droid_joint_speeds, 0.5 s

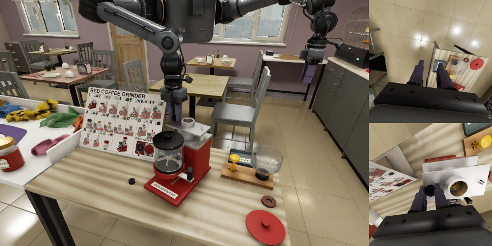R joints 93 52 -114 106 -67 -2 -158, 446 -285 994, 0 5 -100, 86 51 2, 23. L joints 108 22 -122 65 -74 25 -3, 619 240 1129, 0 0 -100, 71 -71 0, 34. Torso joints 540. Base. Camera 1095 -589 1344, -78 42 -47, 47 88 1

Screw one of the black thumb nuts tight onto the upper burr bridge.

[0.00, -0.01, 0.00, 0.00, -0.01, -0.01, 0.01, 0.64, 0.00, 0.00, 0.00, 0.00, 0.00, 0.00, 0.00, 0.64, 0.000, 0.000, 0.000, 0.000]
